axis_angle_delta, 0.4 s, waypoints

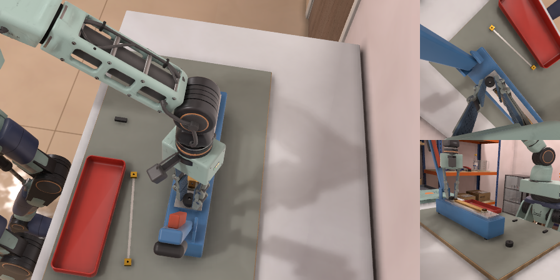R 593 -129 126, 0 -1 -100, -91 42 0, 25. Base. Camera 635 -595 988, -2 58 -82, 99 14 7

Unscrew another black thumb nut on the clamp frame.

position: 0.1 -0.1 0.1; rotation: 0.00 0.01 1.00 49.4; gripper: 1.5
base: 0.0 0.0 0.0
